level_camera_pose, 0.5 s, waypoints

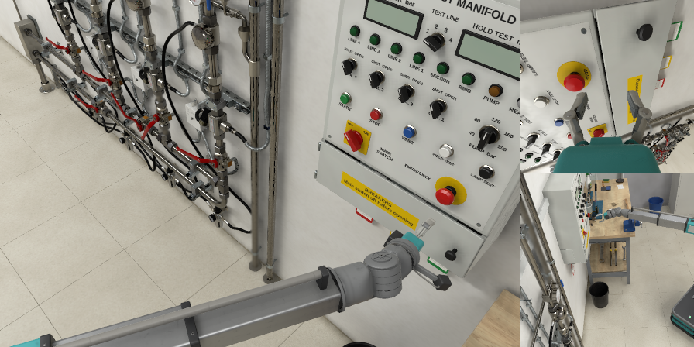R 361 780 620, 65 25 72, -25 96 -12, 56. Camera 2020, 0 70 72, 100 0 0
R590695405565525572475596488056

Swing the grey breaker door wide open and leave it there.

R601695395564526572483597481056
